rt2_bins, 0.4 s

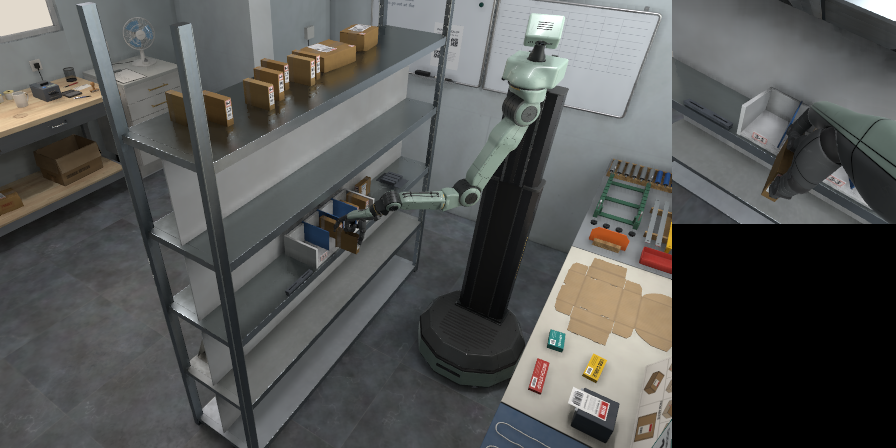R 565 -474 126, 27 -9 -96, 11 -99 13, 64, tips 11 12 151, 27 50 77, 5 140 148, -13 45 71. Base. Camera 2003 477 1440, -66 -47 -58, -59 81 1

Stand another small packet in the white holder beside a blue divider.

0 129 77 129 132 125 126 145 128 128 128 128 128 128 128 128 128 128 128 128 128 128 128
